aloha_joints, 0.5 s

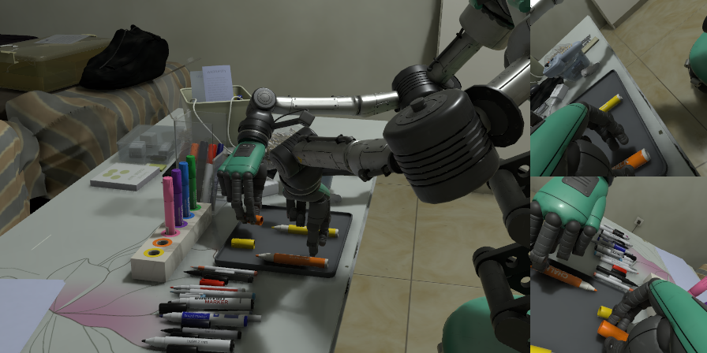R joints 56 19 -30 75 72 -71 -56, 603 -53 500, -9 19 -98, 28 95 16, 12, tips 15 33 124, 23 60 126, 6 60 125, -10 41 57, -21 39 52. L joints 85 45 -89 103 91 -46 -48, 478 46 498, 0 0 -100, 9 100 0, 24, tips 15 -27 124, 24 -66 126, 6 -66 125, -10 -40 66, -22 -39 60. Torso joints 37. Base. Camera 415 1120 1016, 13 -93 -35, -99 -14 0
[1.483, 0.793, -1.550, 1.797, 1.583, -0.810, -0.844, 0.25, 0.015, -0.027, 0.124, 0.024, -0.066, 0.126, 0.006, -0.066, 0.125, -0.010, -0.040, 0.066, -0.022, -0.039, 0.060, 0.974, 0.333, -0.522, 1.311, 1.251, -1.244, -0.976, 0.12, 0.015, 0.033, 0.124, 0.023, 0.060, 0.126, 0.006, 0.060, 0.125, -0.010, 0.041, 0.057, -0.021, 0.039, 0.052, 0.037, 0.000, 0.000, 0.000]

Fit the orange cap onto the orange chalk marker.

[1.465, 0.785, -1.551, 1.772, 1.591, -0.805, -0.880, 0.21, 0.015, -0.030, 0.124, 0.024, -0.064, 0.125, 0.006, -0.064, 0.125, -0.010, -0.040, 0.065, -0.021, -0.039, 0.059, 0.971, 0.331, -0.520, 1.309, 1.257, -1.242, -0.984, 0.00, 0.017, 0.051, 0.118, 0.022, 0.051, 0.123, 0.006, 0.051, 0.122, -0.010, 0.043, 0.056, -0.021, 0.040, 0.052, 0.037, 0.000, 0.000, 0.000]
